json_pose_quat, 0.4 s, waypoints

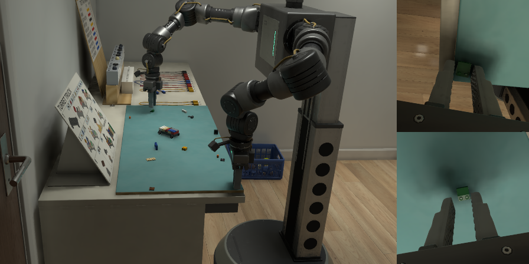R 568 -315 51, 0 0 -100, -39 -92 0, 22. L 317 432 30, 0 0 -100, -12 -99 0, 22. Base. Camera 610 1609 668, -13 -92 -36, -99 12 4
{"right": {"position": [0.568, -0.315, 0.051], "rotation": [0.001, -0.980, 0.200, 0.001], "gripper": 0.022}, "left": {"position": [0.317, 0.432, 0.030], "rotation": [0.002, 0.998, -0.060, -0.001], "gripper": 0.022}, "base": [0.000, 0.000, 0.000]}

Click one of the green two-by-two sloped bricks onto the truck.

{"right": {"position": [0.568, -0.316, 0.051]}, "left": {"position": [0.317, 0.432, 0.027], "rotation": [0.002, 0.998, -0.060, 0.000]}}
